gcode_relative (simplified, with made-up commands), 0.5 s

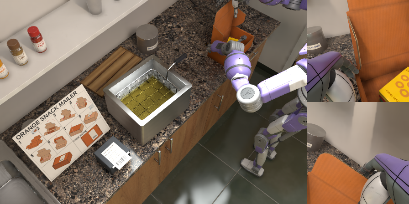R 548 18 1168, 11 0 -99, 99 0 11, 96, tips 15 -12 123, 21 104 125, 4 106 125, -13 107 122. L 466 139 1002, 0 -42 -91, -100 -3 1, 90, tips 16 7 124, 22 -98 125, 4 -99 125, -12 -99 122. Base. Camera -23 1239 2234, 37 -41 -83, -75 -66 -1

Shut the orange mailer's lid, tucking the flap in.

T2 G91 G1 X0.0 Y0.0 Z0.0 A0.0 B0.0 C0.0 S74.5
T2 M100 (thumb) -0.4 -5.0 0.5
T2 M100 (index) -1.6 -0.1 0.4
